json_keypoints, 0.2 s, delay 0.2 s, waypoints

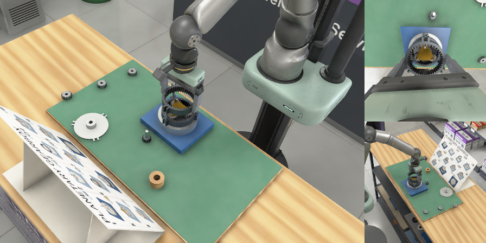R 475 -85 131, -1 0 -100, 10 -99 0, 99. Camera 1027 360 866, -51 -40 -76, -68 73 8
{"arm": {"points": [475.6, -85.4, 251.1, 468.5, -25.9, 131.2, 480.7, -144.6, 131.0]}}

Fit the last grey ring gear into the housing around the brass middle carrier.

{"arm": {"points": [475.3, -86.0, 232.4, 468.4, -31.3, 112.6, 480.6, -139.9, 112.2]}}
